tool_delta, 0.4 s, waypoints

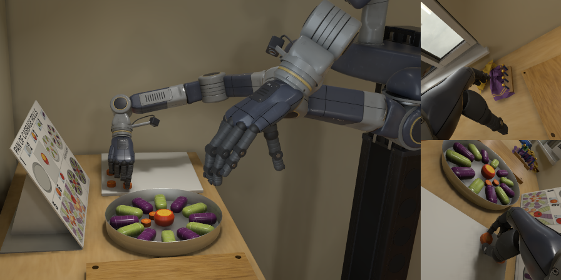R -219 645 1448, 0 100 0, 18 0 -98, 11, tips 15 28 124, 16 63 125, 7 44 71, -10 40 63, -21 39 57. L 69 288 725, 0 100 0, 91 0 42, 96, tips 15 12 123, 21 -106 124, 4 -106 125, -13 -107 122, -28 -104 102. Base. Camera 675, 2 32 95, 100 -5 0

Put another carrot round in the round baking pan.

R504508458500500500489t501511498i501490496m500500496r500500496l500500497 L499500500500500500500 B500500500
